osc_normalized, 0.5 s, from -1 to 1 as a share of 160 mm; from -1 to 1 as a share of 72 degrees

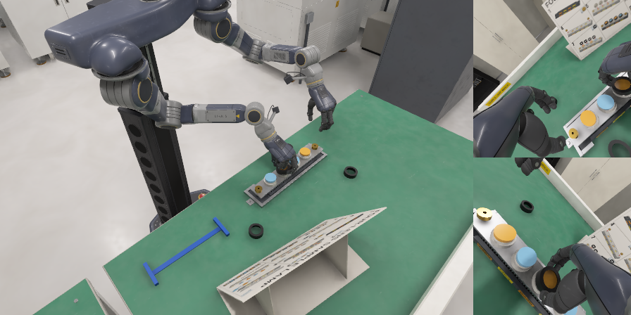R 422 78 66, 1 -2 -100, 100 -9 1, 41, tips 15 19 124, 23 76 125, 7 76 125, -10 43 56, -22 42 51. L 480 243 172, -1 0 -100, -86 50 1, 51, tips 15 -14 124, 24 -80 125, 6 -80 125, -10 -40 66, -21 -39 60. Base. Camera 653 -660 906, -35 60 -72, 88 47 -3

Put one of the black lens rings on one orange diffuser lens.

[0.000, 0.000, 0.000, 0.000, 0.000, 0.000, -0.07, -0.013, -0.197, 0.038, 0.008, 0.118, 0.013, 0.000, 0.111, 0.020, 0.000, 0.000, 0.000, 0.000, 0.000, 0.000, 0.000, 0.000, 0.000, 0.000, 0.000, 0.000, -0.05, 0.000, 0.000, 0.000, 0.000, 0.000, 0.000, 0.000, 0.000, 0.000, 0.000, 0.000, 0.000, 0.000, 0.000, 0.000, 0.000, 0.000, 0.000]
